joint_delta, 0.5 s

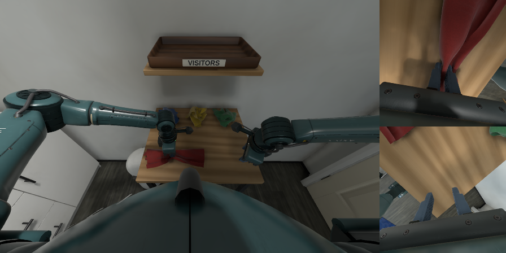R joints 96 59 -117 135 -120 69 18, 362 -214 95, 26 0 -97, 87 -43 24, 41. L joints 82 27 -110 101 78 -68 -8, 409 81 19, -1 -1 -100, -100 -7 1, 10. Torso joints 370. Base. Head 0 48. Camera 108 0 536, 67 0 -74, 0 -100 0

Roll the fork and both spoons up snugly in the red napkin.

R502501501501502501499500 L527504498517522493504498 T499 B500500500 E501500
